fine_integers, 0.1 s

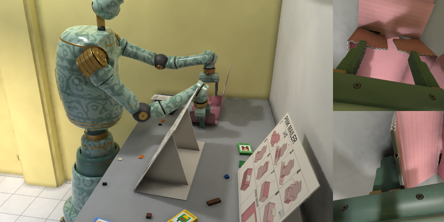R 564 -112 819, 11 21 -97, 25 94 23, 0. L 639 182 882, 4 -1 -100, 96 -28 4, 71. Base. Camera 367 -1506 1495, 1 92 -39, 100 -2 -1
56390,-11246,81904,3990,30132,3471,0,63919,18181,88176,24867,18623,349,7110,0,0,0

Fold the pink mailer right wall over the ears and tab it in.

56591,-11119,81557,4001,30212,3384,43,63763,18282,86924,24867,18627,208,6710,14,0,-1
